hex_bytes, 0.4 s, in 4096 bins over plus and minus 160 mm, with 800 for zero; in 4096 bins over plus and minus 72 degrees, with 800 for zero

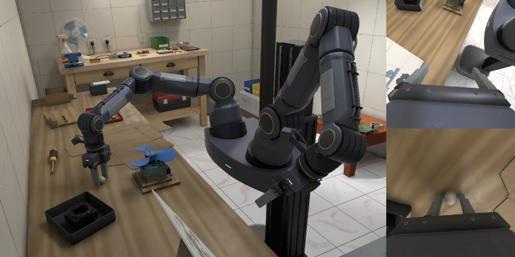R -377 620 1057, 0 100 0, 32 0 95, 44. L 178 464 690, -46 76 45, 71 0 71, 110. Base. Camera 640, -2 38 92, 100 5 0

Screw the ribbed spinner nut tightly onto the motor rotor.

80680082E800800800F6B800800800800800800008800800800
